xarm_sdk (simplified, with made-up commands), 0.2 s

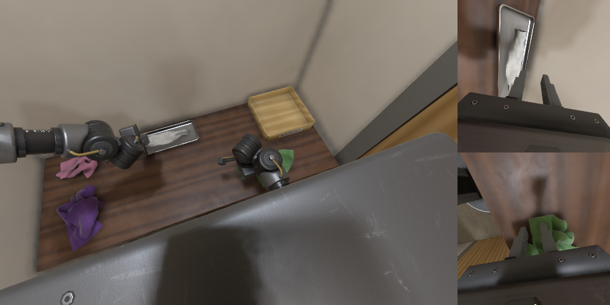R 375 -179 50, -1 0 -100, 100 -1 -1, 25. L 601 160 175, 72 -1 -70, 70 0 72, 30. Base. Camera 110 -21 819, 43 -16 -89, -34 -94 0
right.set_servo_cartesian([375.4, -179.5, 50.5, -179.7, 0.2, 89.4])
right.set_gripper_position(194)
left.set_servo_cartesian([600.9, 159.9, 174.5, 134.2, 0.3, 89.4])
left.set_gripper_position(230)
base.move(0.0, 0.0, 0.0)

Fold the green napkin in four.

right.set_servo_cartesian([375.2, -180.2, 47.8, -179.7, 0.2, 89.4])
left.set_servo_cartesian([601.0, 159.8, 174.5, 134.2, 0.2, 89.4])
